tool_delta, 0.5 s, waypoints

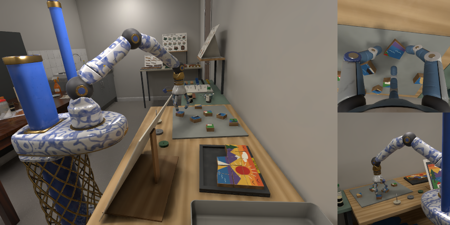R 48 379 1091, -1 100 -1, 44 1 90, 61, tips 0 -38 146, 34 19 147, -33 20 146. Base. Camera 448, -2 35 94, 100 6 0

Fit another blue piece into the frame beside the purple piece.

R499502521499501501501t500500500i500500500m500500500 B500500500
